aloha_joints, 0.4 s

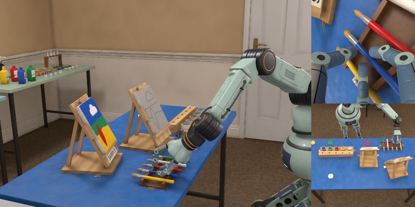R joints -46 50 71 -70 49 -73, 571 409 45, 69 -19 -70, -68 17 -71, 24, tips 0 -20 147, 17 10 146, -17 10 146. Torso joints 177. Base. Camera 427 1634 608, 12 -96 -25, -99 -12 -1
[-0.811, 0.881, 1.234, -1.217, 0.863, -1.278, 0.17, 0.000, -0.020, 0.147, 0.017, 0.010, 0.146, -0.017, 0.010, 0.146, 0.177, 0.000, 0.000, 0.000]

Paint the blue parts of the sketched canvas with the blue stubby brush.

[-0.800, 0.918, 1.207, -1.231, 0.848, -1.268, 0.17, 0.000, -0.020, 0.146, 0.017, 0.010, 0.147, -0.017, 0.010, 0.147, 0.177, 0.000, 0.000, 0.000]
